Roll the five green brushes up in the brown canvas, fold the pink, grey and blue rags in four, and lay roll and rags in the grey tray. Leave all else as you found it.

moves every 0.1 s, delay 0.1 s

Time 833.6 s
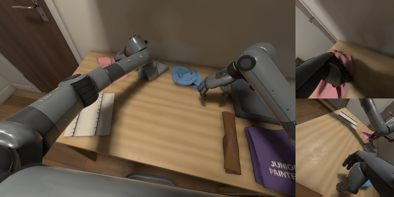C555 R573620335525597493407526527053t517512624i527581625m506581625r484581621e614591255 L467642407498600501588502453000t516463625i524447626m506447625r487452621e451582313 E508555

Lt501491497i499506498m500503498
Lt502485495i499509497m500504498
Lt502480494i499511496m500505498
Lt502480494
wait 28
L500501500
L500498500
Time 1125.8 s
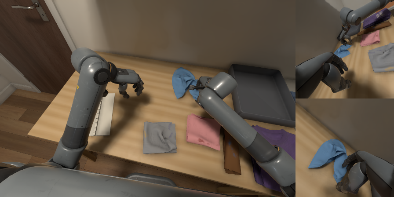C555 R567634351499600503523498597047t517515623i526578625m506578625r485579621e605605246 L487613333502600501412503453030t517476624i526430625m506430625r485430621e435621262 E508555

R508483496504499515500t500504500i499494500m500494500r500494500 L522503508500489500500
R509483496504499515500t500504500i500495500m500495500r500496500 L523503508501489500500e504499505
R508483496503500514500 L521504508501489500500e498497508
R507483496503500514500t500504500 L520504508500489499500e501498508
R508487495504503514500i500497499m500498499 L520505508500490499500e508500506
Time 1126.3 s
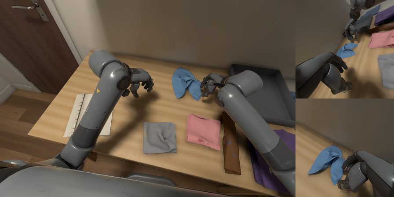C555 R570624349472596509523498597033t517521624i526571625m506571625r485570621e608604237 L499615338502600502423503436040t517481624i526425625m506425625r485425621e437620266 E508555

R509491494505505513500t500501500i500499500m500499500 L521505507501491500500e511500505
R509494493505506512500t500501500 L521505507501492500500e505498508
R508494493504507513500i500501500 L520505507500493500500e500495512
R507494494504507513500 L519505507500492500500e503496511
R507494494504506512500 L520505506500492500500e504496511
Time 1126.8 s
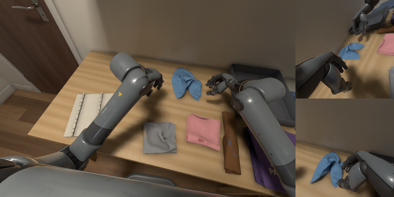C555 R573619346451584521533496594030t517523624i526570625m506570625r485570621e605607226 L510618342502600502435503424040t517481624i526425625m506425625r485425621e441619272 E508555

R508494493504506512500 L521505506500492500500e503495514
R508494493505507512500 L520505507500492500500e506496513
R507494494505507513500 L519506507500493499500e506496512
R507494494504506513500 L520505506501493499500e505494514
R507495493504506512500 L520505507501492500500e509494513
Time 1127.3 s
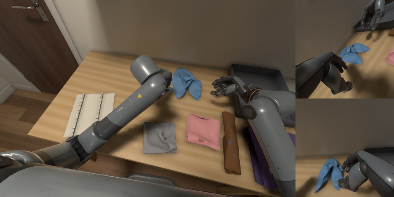C555 R577615343436568535546498589030t517523624i526570625m506570625r485570621e599610216 L521621346502600503447503415040t517481624i526425625m506425625r485425621e444616279 E508555

R507495493505506512500 L520506507500492500500e510493513
R504496495506504512500 L521511506500492500500e505490517
R501498497507502513500 L521516506500492500500e503489518
R500499498508502513500 L522519507500492500500e507490515
R501499497508502513500 L523519507500492499500e509489516
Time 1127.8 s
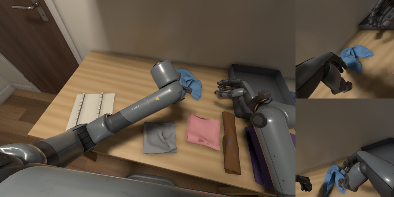C555 R579612341425546546553500585030t517523624i526570625m506570625r485570621e593612209 L533627350501600503461503408040t517481624i526425625m506425625r485425621e448611288 E508555

R501499497508501513500 L523518506500492499500e509487519
R500499498507501511500 L520516506500492500500e509486518
R500499499505501507500 L512510504e507491511
Le501497503
hold
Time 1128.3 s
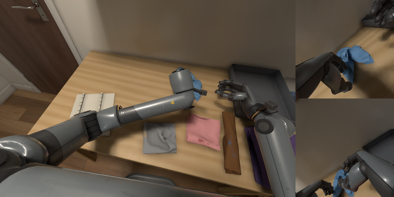C555 R579611340419526553554500584030t517523624i526570625m506570625r485570621e590613205 L542635353500600503472503404040t517481624i526425625m506425625r485425621e452605295 E508555

hold
L500505500
L500510500
L499512500
L499511500
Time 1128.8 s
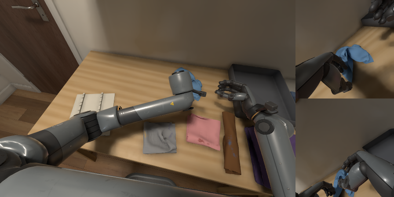C555 R579611340419526553554500584030t517523624i526570625m506570625r485570621e590613205 L542638353501600503472503404040t517481624i526425625m506425625r485425621e452606294 E508555

L499507500
hold
hold
hold
L500501500
L500502500
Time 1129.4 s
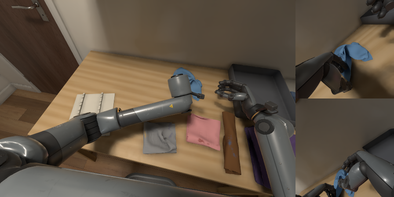C555 R579611340419526553554500584030t517523624i526570625m506570625r485570621e590613205 L542641353501600503472503404040t517481624i526425625m506425625r485425621e452606294 E508555

hold
hold
L500500500
hold
hold
L500501500
L500502500
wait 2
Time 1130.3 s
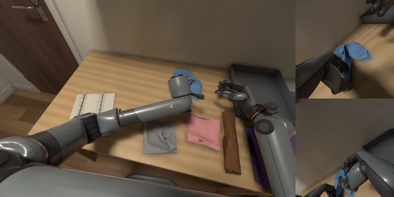C555 R579611340419526553554500584030t517523624i526570625m506570625r485570621e590613205 L542642353501600503472503404040t517481624i526425625m506425625r485425621e452607293 E508555

hold
L500501500
L500502500
L500502500
hold
hold
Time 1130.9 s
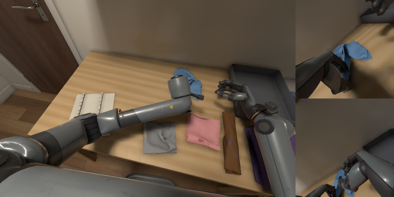C555 R579611340419526553554500584030t517523624i526570625m506570625r485570621e590613205 L542642353501600503472503404040t517481624i526425625m506425625r485425621e452607293 E508555

hold
L500501500
L500502500
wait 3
L500503500
hold
L499504500
hold
hold
Lt500494500i500505500m500505500r500505500
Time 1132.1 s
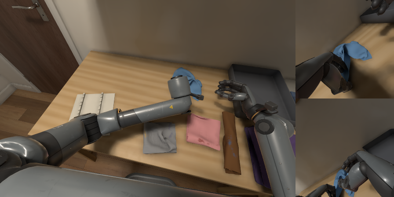C555 R579611340419526553554500584030t517523624i526570625m506570625r485570621e590613206 L542643353501600503472503404040t517481624i526425625m506425625r485425621e452607293 E508555

hold
L500504500501499500500i500505500m500506500r500505500
L500504501t500494500i500505500m500506500r500505500
Lt501494500i500505500m500506500r500505500
Lt501493500i500505500m500506500r500505500
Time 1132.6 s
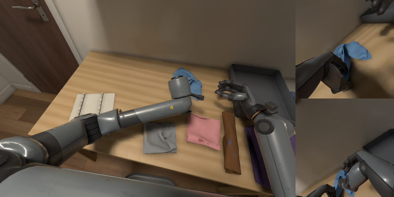C555 R579611340419526553554500584030t517523624i526570625m506570625r485570621e590613206 L542643353501600503473503404030t516480624i525433625m506434625r486433621e452607293 E508555

Lt501492499i500505500m500506500r500505500
Lt501491499i500505500m500506500r500505500
Lt501491499i500505500m500506500r500505500
Li500505500m500506500r500505500
Lt501493500i499505500m500506500r500505500
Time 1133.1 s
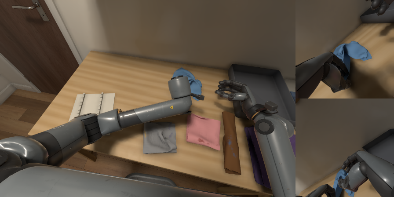C555 R579611340419526553554500584030t517523624i526570625m506570625r485570621e590613206 L542643353501600503473503404016t516474624i525440625m506443625r486440621e452607293 E508555

Lt500493500i499505500m500506500r500505500
Lt500492500i499506500m500506500r500505500
Lt500491499i499506500m500506499r500505500
Lt501490499i499506499r500506500
Lt501490499i499506499r501506500
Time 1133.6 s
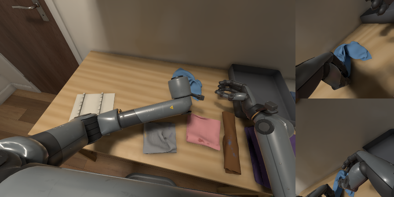C555 R579611340419526553554500584030t517523624i526570625m506570625r485570621e590613206 L542643353501600503473503404002t516468624i524448625m506451625r487448621e452607293 E508555

Lt501491499
Lt501491499
Lt501493498
Lt501487496i500505498m500504498
Lt502482494i499509497m500506497
Lt502480493i499510496m500507497
Lm500506497
L499504501
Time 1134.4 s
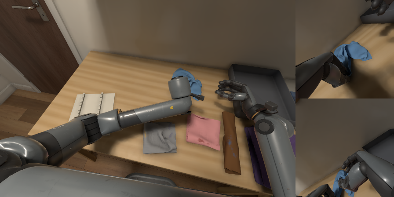C555 R579611340419526553554500584030t517523624i526570625m506570625r485570621e590613206 L542643353501600504473504404000t517463624i524450625m506452625r487452621e452607293 E508555

L499504502
hold
L499504502
hold
L499504502
hold
L500504503
hold
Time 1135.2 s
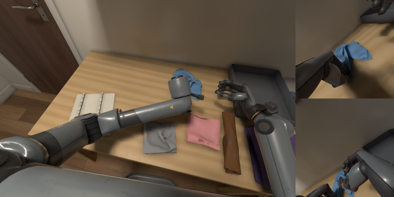C555 R579611340419526553554500584030t517523624i526570625m506570625r485570621e590613206 L542643354501600503473504404000t517464624i524450625m506452625r487452621e452607294 E508555

hold
Le496496505
L500504502
L499504503
hold
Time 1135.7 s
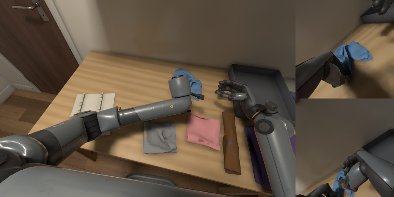C555 R579611340419526553554500584030t517523624i526570625m506570625r485570621e590613206 L543643354501600503473504404000t517463624i524450625m506452625r487452621e452605295 E508555

L500503502e497496505
Le497494507
L500503503
hold
hold
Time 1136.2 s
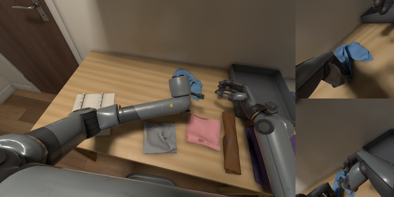C555 R579611340419526553554500584030t517523624i526570625m506570625r485570621e590613206 L543643355501600503473504404000t516463624i524450625m506452625r487452621e451604297 E508555

hold
L499503502
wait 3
L500500502
L500496502
L500492502t502482494
L500490502
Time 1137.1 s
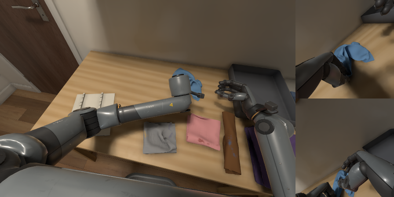C555 R579611340419526553554500584030t517523624i526570625m506570625r485570621e590613205 L542642355501600503473503404000t516463624i524450625m506452625r487452621e451603297 E508555

L500490501
L500491501
L500489501499500500500
L499486501
L499485501499501501500
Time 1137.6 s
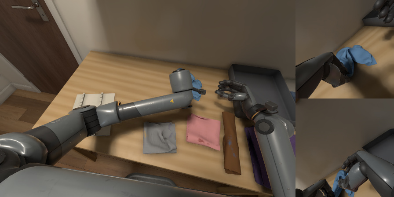C555 R579611340419526553554500584030t517523624i526570625m506570625r485570621e590613205 L543636356501600503473503404000t517463624i524450625m506452625r487452621e452602299 E508555

L498485501498500501500
L499485501498500500500
L499486501
L499492501499500501500
L499497500
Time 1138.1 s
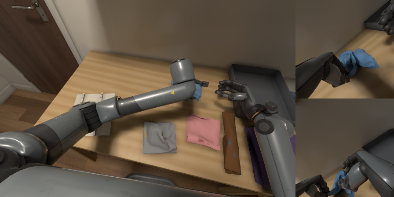C555 R579611340419526553554500584030t517523624i526570625m506570625r485570621e590613205 L542628356500600500472501404000t517463624i524450625m506452625r487452621e453600301 E508555

hold
hold
L497492501498500500500
L494483502496500501500
L492480503496500501500
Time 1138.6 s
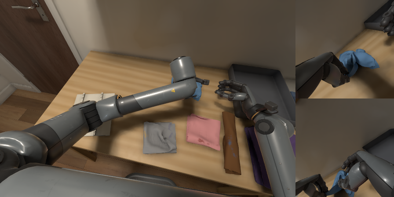C555 R579611340419526553554500584030t517523624i526570625m506570625r485570621e590613205 L541625356499600498473498404000t517463624i524450625m506452625r487452621e453599302 E508555

L492480503496500501500e498491508
L492480502495500502500
L492480502495500502500
L493481502496500501500
L493482502496500501500
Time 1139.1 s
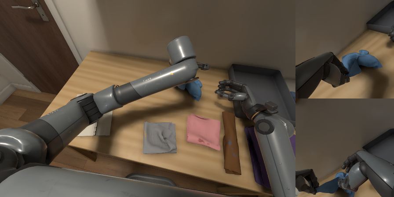C555 R579611340419526553554500584030t517523624i526570625m506570625r485570621e590613205 L536614358497599490473489404000t517463624i524450625m506452625r487452621e453594306 E508555

L495488501
hold
hold
hold
hold
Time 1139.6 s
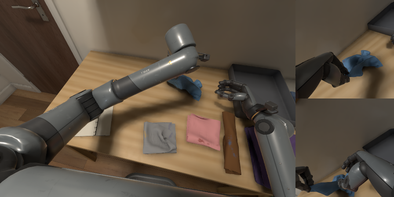C555 R579611340419526553554500584030t517523624i526570625m506570625r485570621e590613205 L535610358496599487473486405000t517463624i524450625m506452625r487452621e453593306 E508555

hold
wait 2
L497488500502500499500
L494476500504499499500
L492471499504498499500
L492471499504498499500
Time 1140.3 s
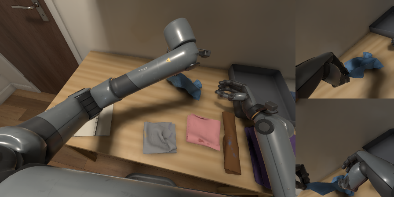C555 R579611340419526553554500584030t517523624i526570625m506570625r485570621e590613205 L533602358498600491474491404000t517463624i524450625m506452625r487452621e453591308 E508555

L492472500504498499500
L492472500504498499500
L492472500504499499500
L492472499504499499500e497489507
L493472498505498499500
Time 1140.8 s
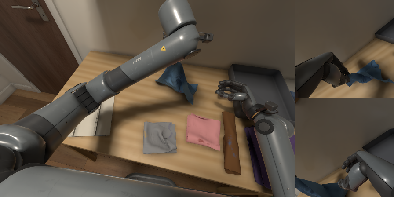C555 R579611340419526553554500584030t517523624i526570625m506570625r485570621e590613205 L529586358500600499477499403000t517463624i524450625m506452625r487452621e451587310 E508555

L492471498506498499500
L492472498505499499500
L492472498505499499500
L493472498506499499500
L492472498506499499500
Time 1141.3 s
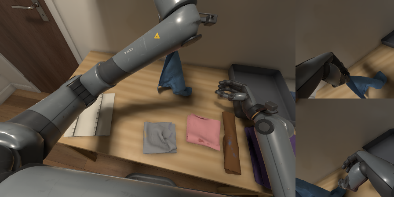C555 R579611340419526553554500584030t517523624i526570625m506570625r485570621e590613205 L525571357502599510480510403000t517463624i524450625m506452625r487452621e450583313 E508555

L492472498505499499500
L493475498504499499500
L496484499503499500500
hold
L500500500
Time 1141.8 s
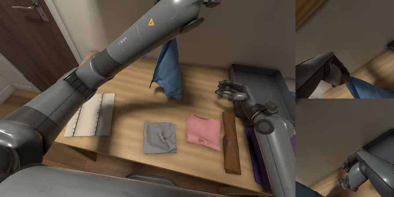C555 R579611340419526553554500584030t517523624i526570625m506570625r485570621e590613205 L522560357503598517481517403000t517463624i524450625m506452625r487452621e451579315 E508555

hold
hold
hold
hold
hold
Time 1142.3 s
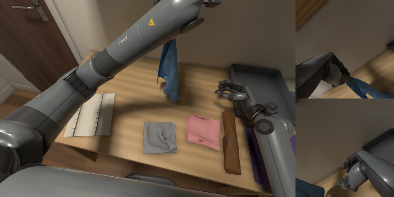C555 R579611340419526553554500584030t517523624i526570625m506570625r485570621e590613205 L522560357503599517481517403000t517463624i524450625m506452625r487452621e451579315 E508555

hold
hold
hold
hold
hold
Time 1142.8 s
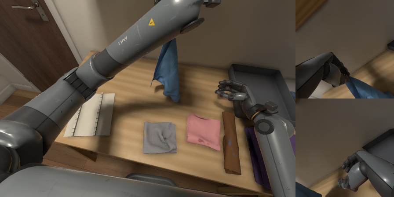C555 R579611340419526553554500584030t517523624i526570625m506570625r485570621e590613205 L522560357503599517481517403000t517463624i524450625m506452625r487452621e451579315 E508555

hold
hold
hold
hold
hold
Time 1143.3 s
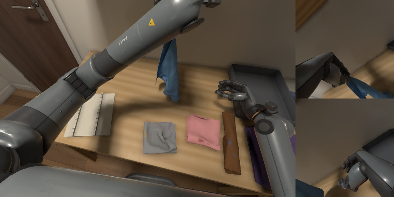C555 R579611340419526553554500584030t517523624i526570625m506570625r485570621e590613205 L522560357503599517481517403000t517463624i524450625m506452625r487452621e451579315 E508555

hold
hold
hold
hold
hold
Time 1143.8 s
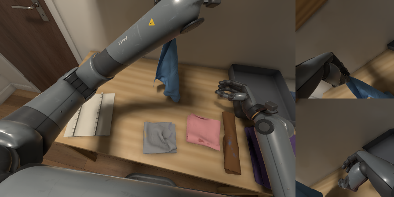C555 R579611340419526553554500584030t517523624i526570625m506570625r485570621e590613205 L522560357503599517481517403000t517463624i524450625m506452625r487452621e451579315 E508555

hold
hold
hold
hold
hold
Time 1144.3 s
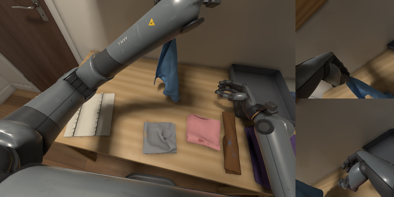C555 R579611340419526553554500584030t517523624i526570625m506570625r485570621e590613205 L522560357503599517481517403000t517463624i524450625m506452625r487452621e451579315 E508555

hold
hold
hold
hold
hold
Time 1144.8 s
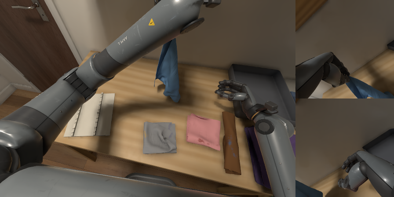C555 R579611340419526553554500584030t517523624i526570625m506570625r485570621e590613205 L522560357503599517481517403000t517463624i524450625m506452625r487452621e451579315 E508555

hold
hold
hold
hold
hold
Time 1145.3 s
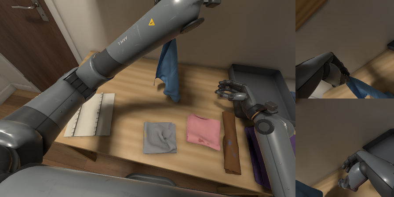C555 R579611340419526553554500584030t517523624i526570625m506570625r485570621e590613205 L522560357503599517481517403000t517463624i524450625m506452625r487452621e451579315 E508555

hold
hold
hold
hold
hold
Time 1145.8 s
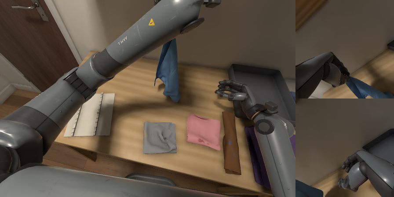C555 R579611340419526553554500584030t517523624i526570625m506570625r485570621e590613205 L522560357503599517481517403000t517463624i524450625m506452625r487452621e451579315 E508555

hold
hold
hold
hold
hold
L500499499500500505500
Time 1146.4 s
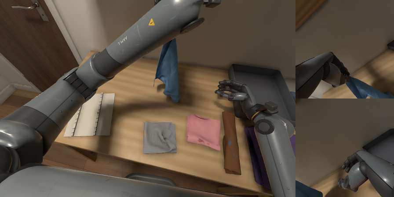C555 R579611340419526553554500584030t517523624i526570625m506570625r485570621e590613205 L522560357503599517481517403000t517463624i524450625m506452625r487452621e451579315 E508555

L501499498501500510500e500483507
L503500497501500512500e491470511
L503500498501500512500e487462512
L501499498500500511500e489462510
L501500498500500511500e492465507
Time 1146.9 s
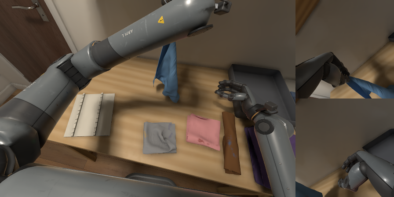C555 R579611340419526553554500584030t517523624i526570625m506570625r485570621e590613205 L522561356484597518478515403000t517463624i524450625m506452625r487452621e447563320 E508555

L502500498500500512500e497466505
L502500498500500512500e501465504
Re498502500 L501500498500500511500e501467502
L501499498501500511500e505471500
L501500498501501511500e506471499
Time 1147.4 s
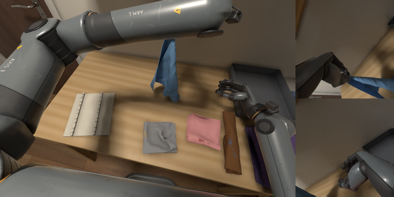C555 R579611340419526553554500584030t517523624i526570625m506570625r485570621e590613205 L522560355463591518476510403000t517463624i524450625m506452625r487452621e447544322 E508555

L502502498500501512500e508472498
L502500498500500512500e510474497
L502500498500500511500e511475496
L502501498497501510500e509478496
L501502496493503509500e508481496
